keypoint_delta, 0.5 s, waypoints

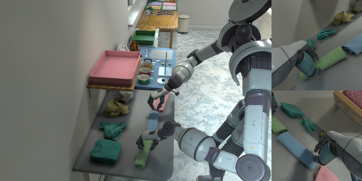R 135 1051 1348, -9 100 2, -100 -8 -3, 15, tips 21 40 154, 30 75 154, 6 76 154. L 57 1093 1000, -13 99 3, 96 13 -26, 34, tips 21 -30 153, 30 -85 154, 6 -85 154. Base. Camera 1892, -1 56 83, 100 1 0

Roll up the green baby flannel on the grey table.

R500500500496499500505500500t500500500i500500500m500500500 L511510498483500505495497502t500494500i500504500m500502500 B500500500
